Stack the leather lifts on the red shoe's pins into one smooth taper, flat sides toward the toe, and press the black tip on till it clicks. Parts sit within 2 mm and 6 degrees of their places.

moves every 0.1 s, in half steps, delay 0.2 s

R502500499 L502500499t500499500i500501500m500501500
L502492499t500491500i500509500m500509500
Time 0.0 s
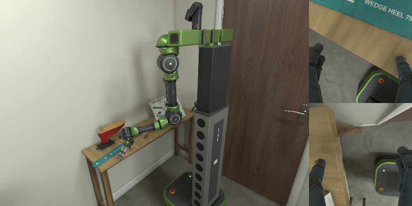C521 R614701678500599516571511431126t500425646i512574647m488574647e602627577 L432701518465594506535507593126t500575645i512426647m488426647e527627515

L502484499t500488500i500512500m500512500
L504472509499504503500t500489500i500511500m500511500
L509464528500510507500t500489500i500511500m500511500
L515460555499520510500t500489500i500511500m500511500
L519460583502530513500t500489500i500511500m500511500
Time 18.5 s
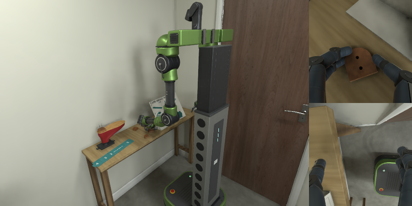C521 R614701678500599516571511431126t500425646i512574647m488574647e602627577 L481702605497574567599512491040t500529644i512478645m488466647e522627511

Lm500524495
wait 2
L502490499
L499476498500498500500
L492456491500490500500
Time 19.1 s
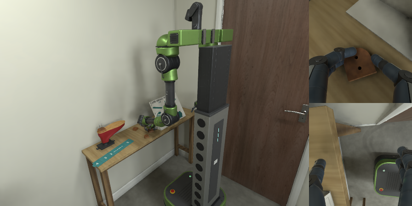C521 R614701678500599516571511431126t500425646i512574647m488574647e602627577 L481702605497574567599512491036t500527644i512485644m488465647e522627511

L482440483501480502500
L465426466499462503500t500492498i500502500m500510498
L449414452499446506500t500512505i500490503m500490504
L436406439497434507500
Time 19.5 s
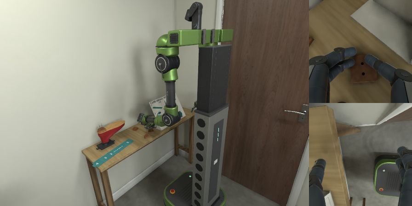C521 R613701678500599516571511431126t500425646i512574647m488574647e602627577 L480696604494574567599512496013t500515641i512485644m488485643e524627509

L452430453496448505500t500512504
L472460473
Lm500498500
L498498497501496502500
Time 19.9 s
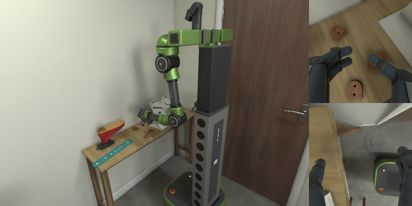C521 R614701678500599516571511431126t500425646i512574647m488574647e602627577 L470682595471575559595516527032t500525645i512476646m488477647e534625501

hold
L502500499
hold
Lt500502500i500498500m500499500
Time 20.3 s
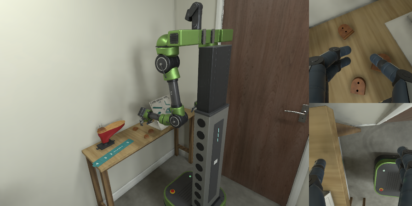C521 R613701678500599516571511431126t500425646i512574647m488574647e602627577 L469680594467575558593516532034t500526646i512475646m488475647e535625500

L503502498500506500500t500510500i500490500m500490500
L509508499500516500500t500517500i500483500m500483500
L519516499501530497500
L526522502501542497500
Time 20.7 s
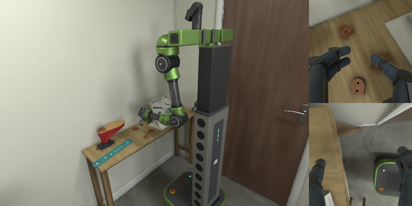C521 R614701678500599516571511431126t500425646i512574647m488574647e602627577 L469680594467575558594516531039t500529646i512472647m488473647e535625500

L531528503501554497500
L535530503501560497500
L535530503502562496500
L534528504501558494500
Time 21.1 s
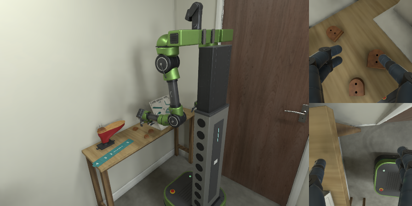C521 R614701678500599516571511431126t500425646i512574647m488574647e602627577 L473684595482575564598515510068t500543646i512458646m488458647e532626503

L528522503501548494500
L523518502501536497500
L514510500501524497500
hold
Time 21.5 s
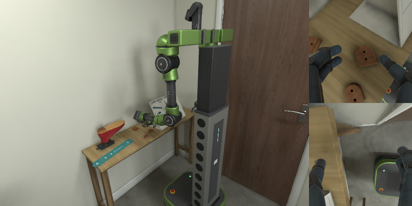C521 R613701678500599516571511431126t500425646i512574647m488574647e602627577 L479689596506574567596513477068t500543646i512458646m488458647e525627509

hold
hold
hold
hold
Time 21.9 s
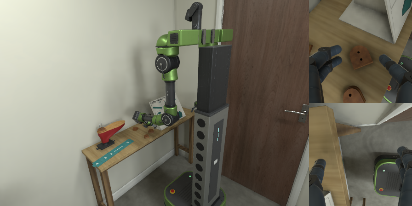C521 R614701678500599516571511431126t500425646i512574647m488574647e602627577 L481690596514574566594512467068t500543646i512458646m488458647e522627511

L501500497
L498500497
hold
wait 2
L506520513499500503500
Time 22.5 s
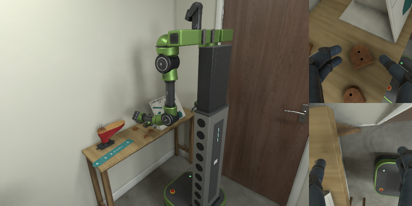C521 R614701678500599516571511431126t500425646i512574647m488574647e602627577 L481690596514574566594512467068t500543646i512458646m488458647e522627512

L509540525499498503500
L510554529
L508552523
L504540514
L503528505
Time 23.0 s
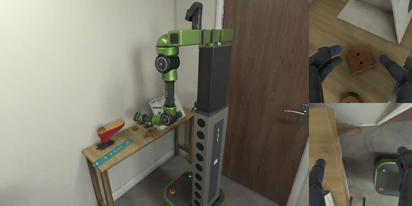C521 R614701678500599516571511431126t500425646i512574647m488574647e602627577 L482696599513575566594513467068t500543646i512458646m488458647e520627513

L501514502
hold
hold
hold
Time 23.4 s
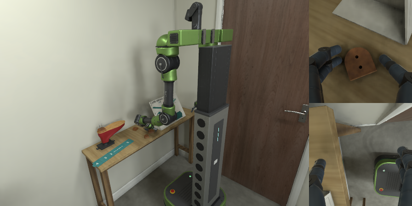C521 R614701678500599516571511431126t500425646i512574647m488574647e602627577 L483701601513574566594513468068t500543645i512458646m488458647e518627515

hold
Lt500492500i500508500m500508500
Lt500488500i500512500m500512500
Lt500488500i500512500m500512500
Lt500488500i500511500m500511500
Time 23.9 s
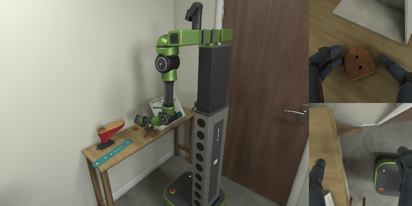C521 R614701678500599516571511431126t500425646i512574647m488574647e602627577 L483701601513574566594512467067t500543645i512459647m488459647e518627515

Lt500496499i500503499m500503499
Lt500490498i500505499m500508498
Lt500484495i500509497m500514496
Lt500484495m500516496
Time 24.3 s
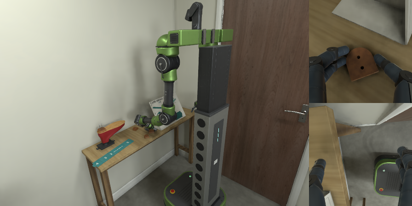C521 R614701678500599516571511431126t500425646i512574647m488574647e602627577 L483702601513574566594513468046t500533646i512472646m488467647e518627515

L501500497t500483496i500510498m500520496
Lm500522495
Lm500523495
hold
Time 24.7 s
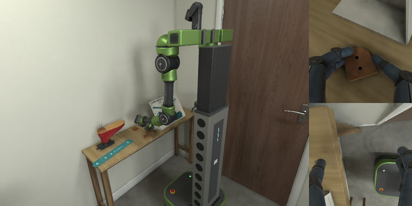C521 R614701678500599516571511431126t500425646i512574647m488574647e602627577 L483702601512575566594513468038t500528644i512480644m488466647e518627515

hold
L500490500
L499476498
L491458494500492500500
L481442486500482500500
